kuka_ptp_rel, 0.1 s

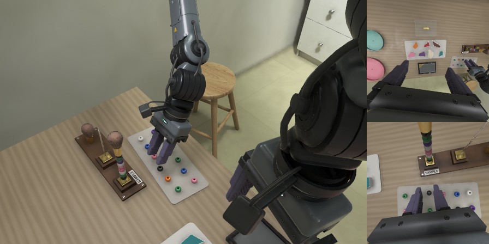R joints -11 39 -48 87 16 -43 -113, 313 -309 69, 44 -16 -88, -34 -94 0, 30. L joints 82 13 -99 75 -68 -2 -60, 536 14 375, 4 -17 -98, -53 -84 12, 94. Torso joints 727. Base. Camera 753 34 759, -60 -36 -71, -52 86 0

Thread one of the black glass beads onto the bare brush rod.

R: PTP_REL {A1 0.32, A2 -1.26, A3 0.20, A4 -2.30, A5 -0.02, A6 1.32, A7 -0.44}
L: PTP_REL {A1 0.04, A2 -0.02, A3 0.04, A4 0.03, A5 -0.04, A6 0.02, A7 0.05}
